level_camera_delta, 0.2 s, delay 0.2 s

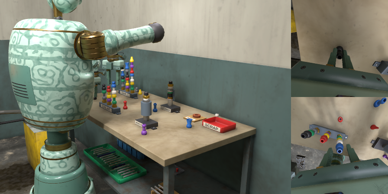R -177 326 1573, -1 100 -2, 90 0 -43, 44. L -336 466 1854, -1 100 -1, 58 0 -82, 18. Base. Camera 1347, 0 25 97, 100 1 0

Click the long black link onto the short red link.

R530479515 L521449482500500500482 B500500500
